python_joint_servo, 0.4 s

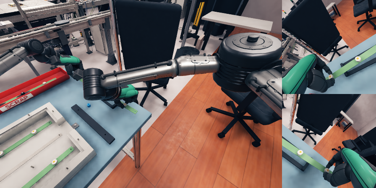R joints 97 10 -102 99 59 -104 130, 464 18 47, 2 -2 -100, 75 -66 3, 3, tips 16 33 124, 16 58 125, 6 44 65, -10 41 58, -22 41 53. L joints 75 42 -64 64 88 -57 -28, 660 242 47, 2 -2 -100, -76 65 -3, 3, tips 15 -33 124, 16 -58 126, 7 -44 65, -10 -41 58, -22 -41 52. Torso joints 257. Base. Head -6 40. Camera 133 -9 443, 69 -8 -72, -10 -99 1
right.servo_j([1.689, 0.170, -1.774, 1.720, 1.030, -1.808, 2.261])
right.gripper.move(0.003)
right.move_thumb(0.016, 0.033, 0.124)
right.move_index(0.016, 0.058, 0.125)
right.move_middle(0.006, 0.044, 0.065)
right.move_ring(-0.010, 0.041, 0.058)
right.move_little(-0.022, 0.041, 0.053)
left.servo_j([1.303, 0.736, -1.117, 1.111, 1.539, -0.996, -0.488])
left.gripper.move(0.003)
left.move_thumb(0.015, -0.033, 0.124)
left.move_index(0.016, -0.058, 0.126)
left.move_middle(0.007, -0.044, 0.065)
left.move_ring(-0.010, -0.041, 0.058)
left.move_little(-0.022, -0.041, 0.052)
torso.move(0.257)
base.move(0.000, 0.000, 0.000)
head.move(-0.106, 0.694)

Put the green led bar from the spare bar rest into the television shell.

right.servo_j([1.744, 0.295, -1.769, 1.897, 1.001, -1.753, 2.137])
right.gripper.move(0.000)
right.move_thumb(0.016, 0.041, 0.122)
right.move_index(0.017, 0.052, 0.123)
right.move_little(-0.021, 0.041, 0.053)
left.servo_j([1.274, 0.991, -1.158, 1.517, 1.401, -0.950, -0.070])
left.gripper.move(0.000)
left.move_thumb(0.015, -0.042, 0.122)
left.move_index(0.017, -0.049, 0.123)
left.move_ring(-0.010, -0.042, 0.057)
left.move_little(-0.021, -0.041, 0.052)
torso.move(0.258)
base.move(0.000, 0.000, -0.001)
head.move(-0.104, 0.691)
